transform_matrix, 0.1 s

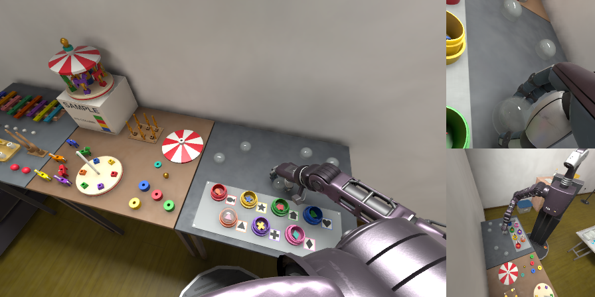R 354 -318 25, 0 0 -100, 96 27 0, 37, tips 13 13 104, 20 63 105, 5 62 105, -8 33 50, -18 33 45. Base. Head -20 54. Camera 118 -28 679, 55 -20 -81, -34 -94 0
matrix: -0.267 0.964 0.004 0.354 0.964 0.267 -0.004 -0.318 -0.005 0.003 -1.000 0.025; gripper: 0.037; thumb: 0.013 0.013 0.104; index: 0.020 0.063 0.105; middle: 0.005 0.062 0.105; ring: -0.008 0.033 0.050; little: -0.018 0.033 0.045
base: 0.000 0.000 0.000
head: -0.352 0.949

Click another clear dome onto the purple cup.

matrix: -0.300 0.954 0.005 0.341 0.954 0.300 -0.002 -0.304 -0.004 0.004 -1.000 0.059; gripper: 0.022; thumb: 0.016 0.049 0.093; index: 0.018 0.045 0.100; middle: 0.004 0.045 0.099; ring: -0.008 0.033 0.048; little: -0.018 0.033 0.044
head: -0.350 0.947
